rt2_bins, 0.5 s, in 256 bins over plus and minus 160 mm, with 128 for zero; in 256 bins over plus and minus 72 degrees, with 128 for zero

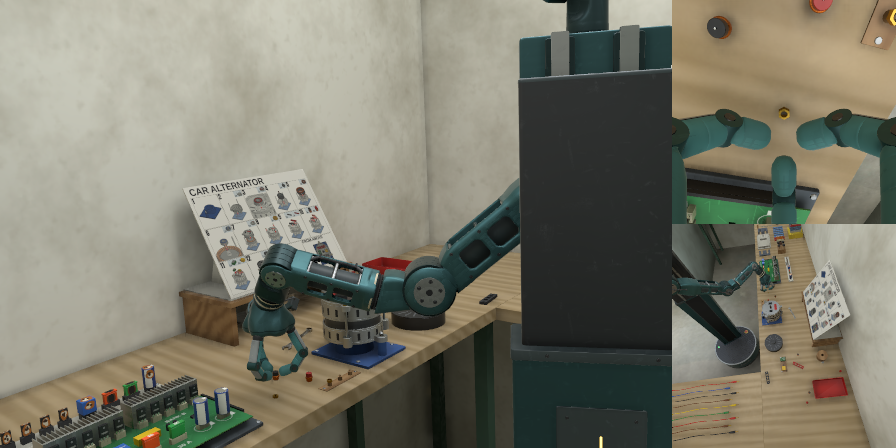R 54 565 44, 0 -1 -100, -68 -74 1, 22, tips 0 -19 137, 16 10 136, -16 10 136. Base. Camera -1073 107 552, 95 26 -18, 26 -96 -6

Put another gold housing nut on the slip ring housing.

0 128 128 117 128 128 161 217 128 128 128 128 128 128 128 128 128 128 128 128
